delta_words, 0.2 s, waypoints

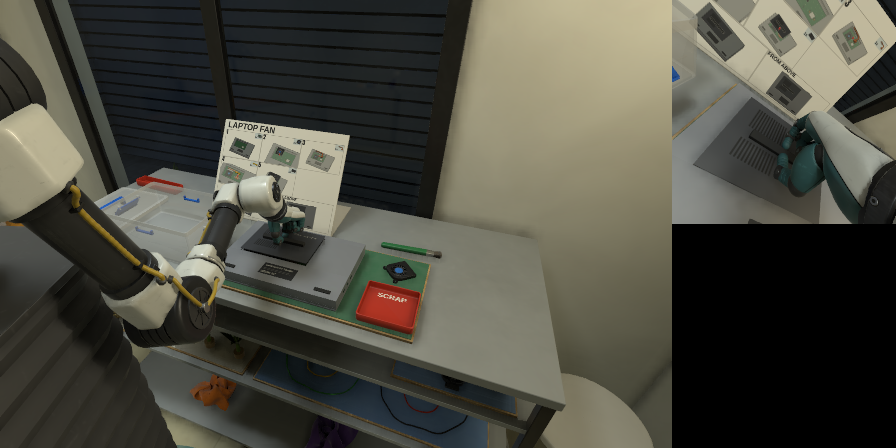R -131 550 768, 0 100 0, 35 0 94, 1, tips 18 35 107, 19 58 109, 6 44 63, -10 41 57, -22 41 51. Base. Camera 1406, 1 54 84, 100 -1 0

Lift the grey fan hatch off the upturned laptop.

R right 0 close 1t503523483i505476482m500500500r499502499l500501499 B500500500
